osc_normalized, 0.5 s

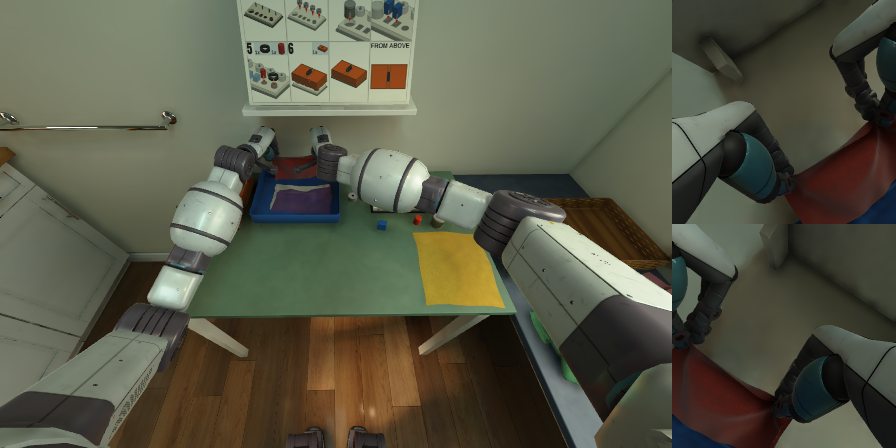R 924 63 156, 56 8 -83, 82 12 56, 0, tips 20 42 155, 26 60 154, 6 63 155. L 923 223 158, 56 -8 -83, -82 12 -56, 0, tips 19 -43 154, 27 -59 153, 6 -58 153. Base. Head 0 52. Camera 171 0 693, 61 0 -79, 0 -100 0

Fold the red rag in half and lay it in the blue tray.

[0.019, -0.002, -0.062, 0.000, 0.015, -0.001, 0.99, 0.000, 0.000, 0.000, 0.000, 0.000, 0.000, 0.000, 0.000, 0.000, 0.018, 0.004, -0.069, 0.002, 0.012, 0.001, 1.00, 0.000, 0.000, 0.000, 0.000, 0.000, 0.000, 0.000, 0.000, 0.000, 0.000, 0.000, 0.000, 0.000, 0.000]
